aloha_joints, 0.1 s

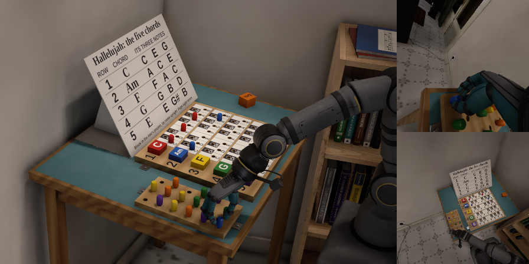R joints 0 5 38 114 3 26 -10, 400 291 47, 0 0 -100, 71 71 0, 20, tips 12 24 104, 20 56 105, 6 56 105. Torso joints 349. Base. Camera 45 1283 918, 34 -78 -52, -90 -43 7
[-0.008, 0.086, 0.664, 1.982, 0.059, 0.451, -0.178, 0.25, 0.012, 0.024, 0.104, 0.020, 0.056, 0.105, 0.006, 0.056, 0.105, 0.349, 0.000, 0.000, 0.000]

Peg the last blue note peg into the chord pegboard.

[-0.015, 0.102, 0.660, 1.995, 0.040, 0.424, -0.165, 0.16, 0.012, 0.027, 0.104, 0.020, 0.052, 0.105, 0.006, 0.052, 0.105, 0.349, 0.000, 0.000, 0.000]
